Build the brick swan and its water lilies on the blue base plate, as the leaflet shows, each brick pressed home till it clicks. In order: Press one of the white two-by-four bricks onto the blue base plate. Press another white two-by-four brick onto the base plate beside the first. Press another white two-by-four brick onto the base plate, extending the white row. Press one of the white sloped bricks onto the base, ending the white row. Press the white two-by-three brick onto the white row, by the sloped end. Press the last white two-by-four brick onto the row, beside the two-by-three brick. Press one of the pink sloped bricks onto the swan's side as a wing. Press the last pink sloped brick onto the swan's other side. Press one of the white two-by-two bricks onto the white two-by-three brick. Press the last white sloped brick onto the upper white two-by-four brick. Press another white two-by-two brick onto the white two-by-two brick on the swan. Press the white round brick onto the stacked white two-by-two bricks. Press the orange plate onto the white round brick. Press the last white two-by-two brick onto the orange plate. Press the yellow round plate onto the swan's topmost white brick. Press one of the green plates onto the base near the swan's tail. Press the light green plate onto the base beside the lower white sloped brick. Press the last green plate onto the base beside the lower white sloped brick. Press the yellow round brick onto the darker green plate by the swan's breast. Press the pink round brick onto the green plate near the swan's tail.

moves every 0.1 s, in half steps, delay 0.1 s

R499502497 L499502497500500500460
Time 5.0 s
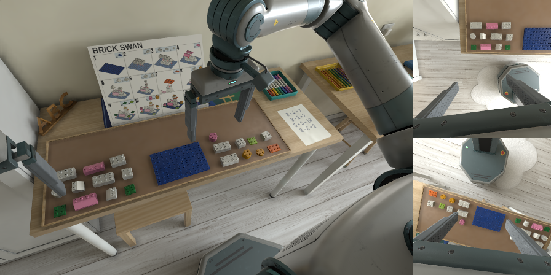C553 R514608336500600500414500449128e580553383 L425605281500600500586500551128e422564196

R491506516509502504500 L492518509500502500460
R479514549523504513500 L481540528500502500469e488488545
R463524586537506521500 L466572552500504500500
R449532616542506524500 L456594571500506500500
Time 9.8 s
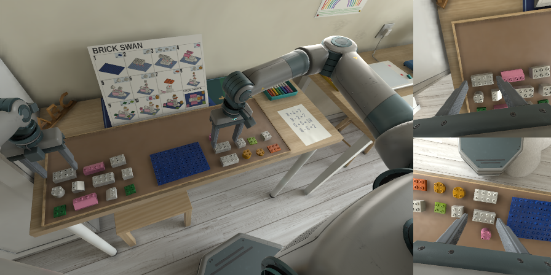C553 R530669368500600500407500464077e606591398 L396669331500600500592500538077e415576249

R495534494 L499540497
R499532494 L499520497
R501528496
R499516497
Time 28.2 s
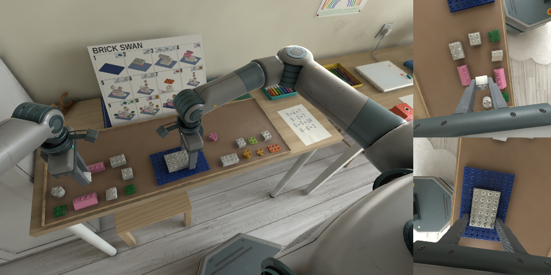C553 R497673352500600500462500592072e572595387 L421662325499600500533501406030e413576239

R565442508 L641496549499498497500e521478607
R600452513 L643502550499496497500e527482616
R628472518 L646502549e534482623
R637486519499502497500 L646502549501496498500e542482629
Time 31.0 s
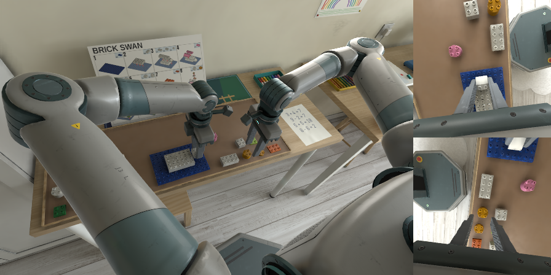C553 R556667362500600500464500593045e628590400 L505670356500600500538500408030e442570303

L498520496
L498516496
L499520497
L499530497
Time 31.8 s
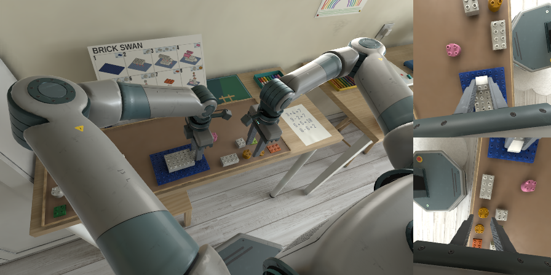C553 R556667362500600500464500593045e628591399 L504672356499600501538501408031e443572304

hold
hold
hold
hold
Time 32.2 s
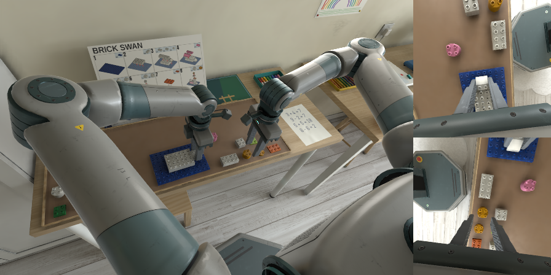C553 R556667362500600500464500593045e628591399 L504672356500600500539500408030e443572304

hold
L499502494
L499494494
L499496494
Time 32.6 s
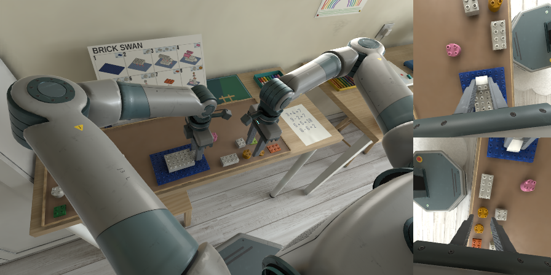C553 R556667362500600500464500593045e628591399 L504672356500600500538500408030e443572304

L501500496
L499508494
L499514494
L499520497
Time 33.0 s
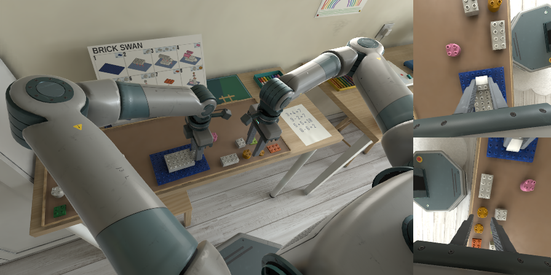C553 R556667362500600500464500593045e628590400 L504672356500600500538500408030e442572303

L499526497
L499528497
hold
L499514497
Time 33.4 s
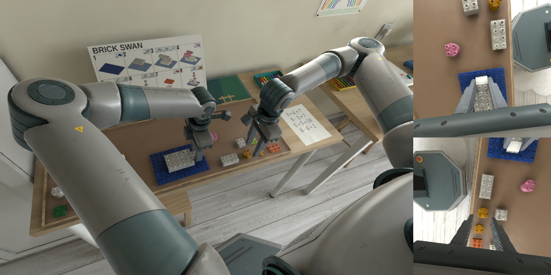C553 R556667362500600500464500593045e628590400 L504673356500600501538501408030e442573304

L499508497
L498506496
hold
hold
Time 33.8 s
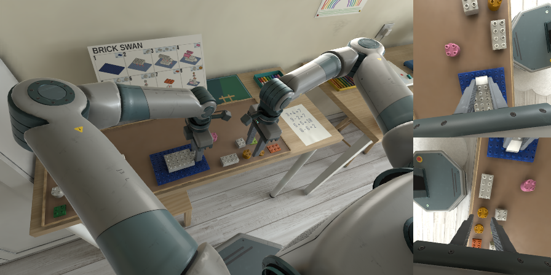C553 R556667362500600500464500593045e628591399 L504673356500600500538500408030e442573304

hold
R493502493 L499504497500500500510
R485502490
R479502488
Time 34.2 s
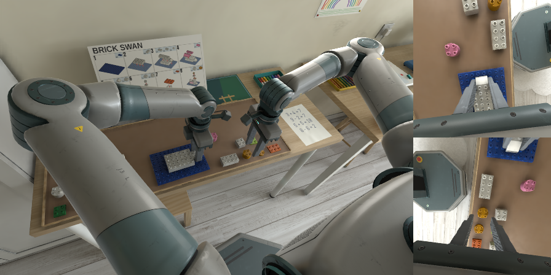C553 R555667362500600500464500593045e628590400 L504674356500600500538500408041e442573304

R478500490 L499496497
R479500488 L499468497e515478510
R476500486 L491442496
R455502477 L452440492
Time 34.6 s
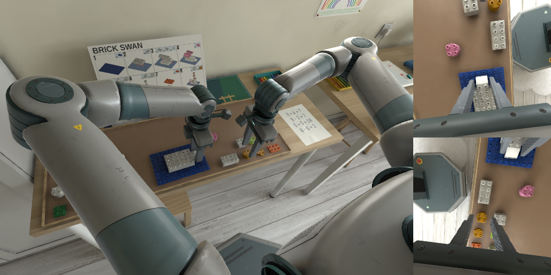C553 R552667361500600500464500593045e623591400 L504671356500600500538500408040e442572303

R434502469e442506499 L406458484
R423502467e433504498 L371482479500498500500
R432500468e446504497 L357494479
R459502479e477506499 L357500479500498500500
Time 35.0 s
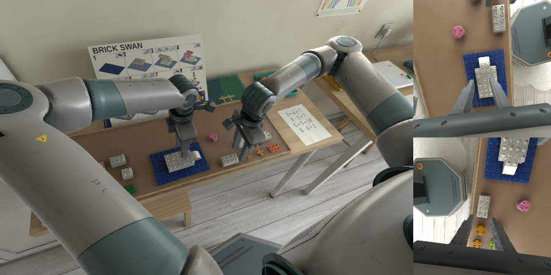C553 R541667356501600500464500593045e611591399 L488663354500600501539500408040e435567293

R481502489 L357502482499498502505
L357502482
L358504480499498502500e472516449
L358504480e476518454
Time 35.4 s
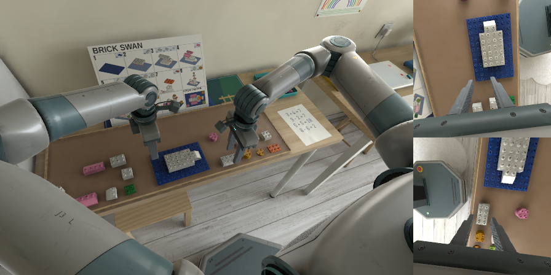C553 R537667354501600500464500593045e606591398 L463663351500600500540500408045e425570278

L361508480502496501500e482516463
L379518482
L405528486
L444524490
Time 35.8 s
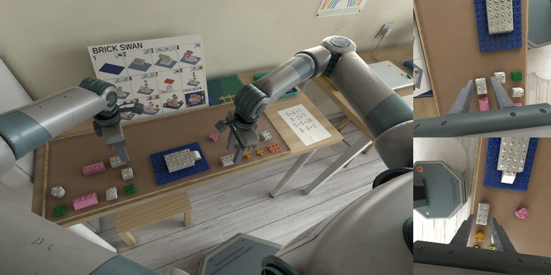C553 R537667354500600500464500593045e606591398 L440665348501600500541500409045e419573266

L475514495
L493506495499500502500
L499502497
hold
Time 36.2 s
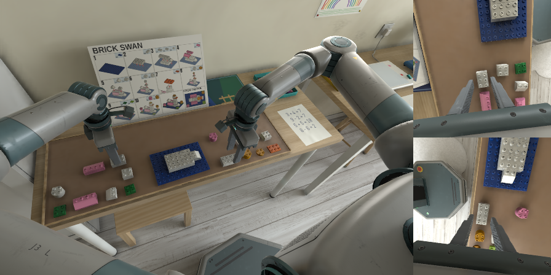C553 R537667354500600500464500593045e606591398 L435667347500600500541500409045e418575264

R498504496 L499504497
R498524496 L498524496
R498544496 L499544494
R499548497 L499548494
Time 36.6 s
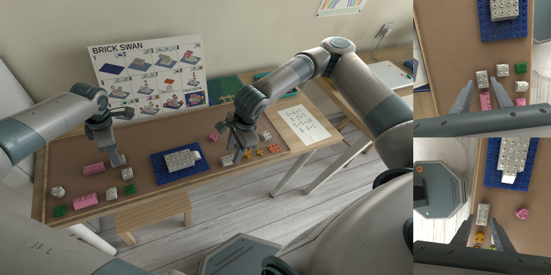C553 R537669354500600500464500593045e606591398 L435669347500600500541500409045e418576264

R499536497 L501536498
R501518498 L501520498
R499508497
hold
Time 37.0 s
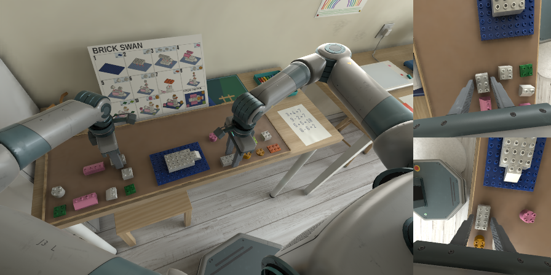C553 R537675355500600500464500593045e606596398 L435675347500600500541500409045e418579265

R498502496502500501474 L498502496500500500474
hold
hold
hold
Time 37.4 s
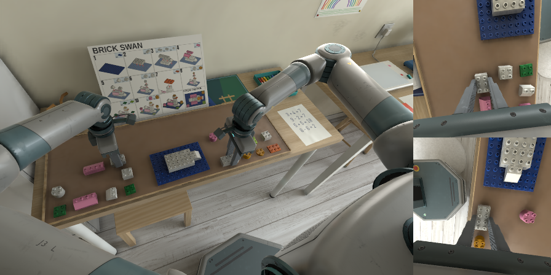C553 R537675354500600500464500593030e606596398 L435675347500600500541500409031e418580265

hold
hold
hold
hold
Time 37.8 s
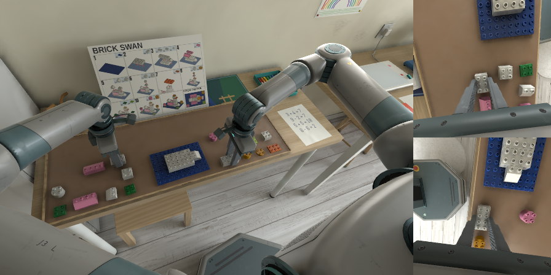C553 R537675354500600500464500593030e606596398 L435675347500600500541500409031e418580265

L501500496
hold
hold
hold
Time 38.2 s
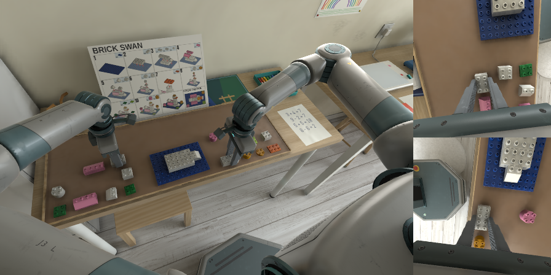C553 R537675354500600500464500593030e606596398 L435675347500600500541500409031e418579265

R506466499 L509474497e511478522
R517436504 L526446498
R540432513500496500500 L562430501
R560454519498494499500e588468507 L597440504500502500500
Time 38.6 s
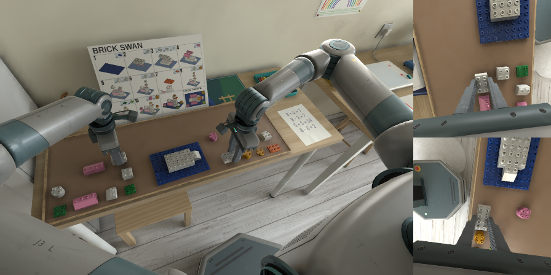C553 R539668355499600501464499593030e607593399 L438669347500600500541500409031e418576265

R551480518498494499500 L625464509
L637484509
R507502500 L641498510498502499500e544484591
L641504510501504498500e553486600
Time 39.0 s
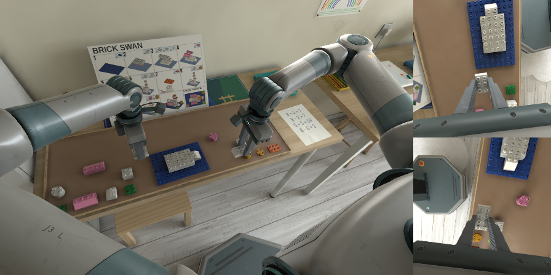C553 R547664358499600500461500592030e618589399 L460663349499600500541500409031e422571272

R499500494 L641502507e559486601
L639504506e563492602
L623510505e562500596
L601514504499502497500e558506586
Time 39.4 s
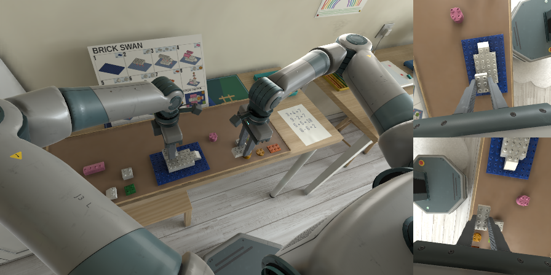C553 R547664358500600500461500592030e617588399 L484663351499600501539501408030e430567285

L562514501
hold
hold
hold
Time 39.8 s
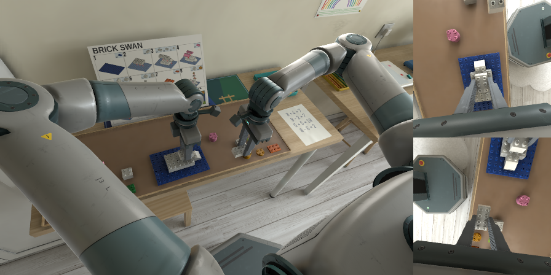C553 R547664358500600500461500592030e617588399 L495665352500600500538500408031e436567294

hold
L498510499
L498520499
L498522499
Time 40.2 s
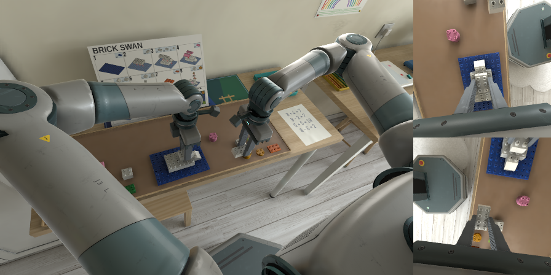C553 R547664358500600500461500592030e617588399 L495666352500600500538500408031e435568294

L499520497
L499524497
L498532496
L498534496
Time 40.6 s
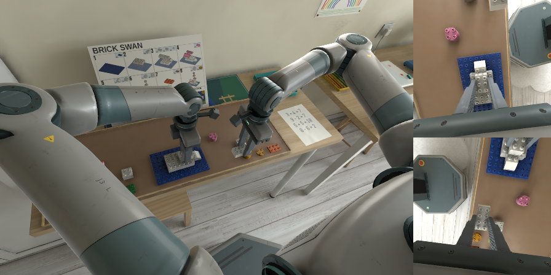C553 R547664358500600500461500592030e617588399 L495668352500600500539500408030e436570295

hold
L498516496
L499504494
L499502494
